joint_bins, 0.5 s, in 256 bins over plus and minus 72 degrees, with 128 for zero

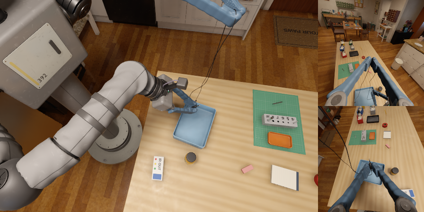R joints 97 10 -92 96 -145 79 -138, 611 136 1074, 61 33 -72, 49 -87 2, 6. L joints 149 47 -118 112 -127 65 -129, 626 205 1391, 93 -10 -36, -11 -99 0, 0. Camera 671 -120 1637, -26 33 -91, 85 52 -5

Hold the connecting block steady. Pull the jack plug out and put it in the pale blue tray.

114 126 124 121 127 118 123 0 122 125 128 127 131 128 129 0
